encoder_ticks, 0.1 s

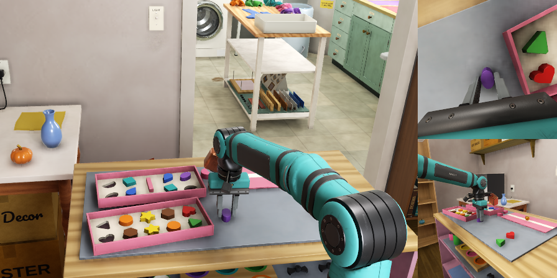R joints -19 3 102 0 75 15, 648 202 31, 0 0 -100, -7 100 0, 30. Base. Camera -559 338 852, 90 -5 -44, -4 -100 4
1832,2081,3205,2048,2902,2221,30,0,0,2048

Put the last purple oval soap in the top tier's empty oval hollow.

1831,2082,3204,2048,2903,2221,21,0,0,2048
